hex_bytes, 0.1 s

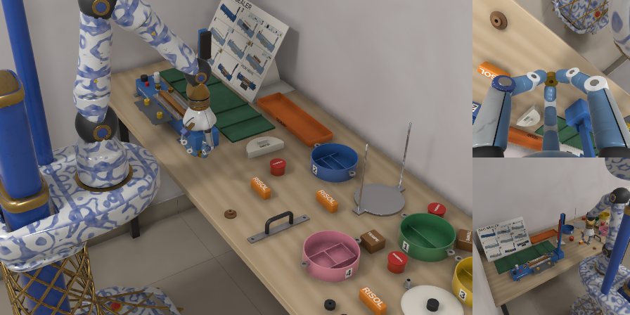R -104 1099 1583, 0 100 -2, -61 1 79, 14, tips 0 -15 146, 13 7 146, -13 6 146. Base. Camera 1245, 0 58 82, 100 0 0

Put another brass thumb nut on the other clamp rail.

7B89217F680380E7AFFFF800800800800800800800800800800800800
